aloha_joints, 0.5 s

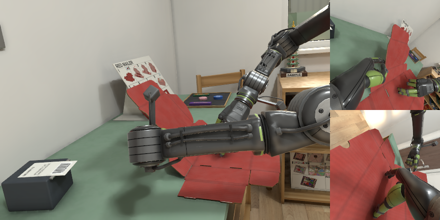R joints 58 34 -96 101 28 -31 0, 456 -11 794, 48 0 -88, 9 99 5, 96, tips 14 -14 122, 24 107 124, 6 106 125, -10 40 66, -21 38 60. L joints 39 19 -2 45 83 -87 -6, 544 176 879, -42 -84 -34, -91 38 19, 0, tips 33 -78 94, 30 -111 121, 6 -40 64, -10 -38 59, -22 -37 54. Torso joints 452. Base. Camera 327 803 1132, 35 -90 -25, -94 -34 -10
[0.687, 0.327, -0.030, 0.794, 1.451, -1.524, -0.113, 0.00, 0.033, -0.078, 0.094, 0.030, -0.111, 0.121, 0.006, -0.040, 0.064, -0.010, -0.038, 0.059, -0.022, -0.037, 0.054, 1.014, 0.585, -1.678, 1.766, 0.487, -0.537, 0.007, 1.00, 0.014, -0.014, 0.122, 0.024, 0.107, 0.124, 0.006, 0.106, 0.125, -0.010, 0.040, 0.066, -0.021, 0.038, 0.060, 0.452, 0.000, 0.000, 0.000]

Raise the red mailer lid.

[0.714, 0.263, -0.080, 0.775, 1.392, -1.464, -0.085, 0.00, 0.033, -0.078, 0.095, 0.029, -0.104, 0.123, 0.006, -0.040, 0.064, -0.010, -0.038, 0.059, -0.021, -0.037, 0.055, 0.993, 0.579, -1.687, 1.735, 0.481, -0.513, 0.005, 0.95, 0.027, -0.001, 0.126, 0.028, 0.097, 0.126, 0.007, 0.106, 0.125, -0.010, 0.040, 0.066, -0.021, 0.038, 0.060, 0.451, 0.000, 0.000, 0.000]
